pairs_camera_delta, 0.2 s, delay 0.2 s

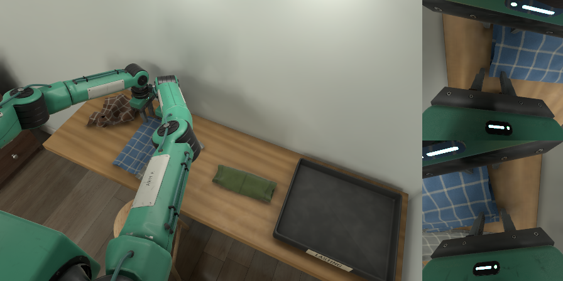R -172 -69 1188, -8 60 80, 43 -70 57, 38. L -263 -102 1213, 5 64 76, -44 70 -56, 36. Base. Camera 927, 0 -60 -80

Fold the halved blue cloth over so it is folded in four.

R: position x=-1 y=+3 z=+2 rotation rx=-0.1 ry=+0.0 rz=+0.0 grip=-12 | L: position x=-1 y=+2 z=+1 rotation rx=+0.0 ry=+0.1 rz=+0.0 grip=-13 | base forward=+0 left=+0 turn_left=+0.0
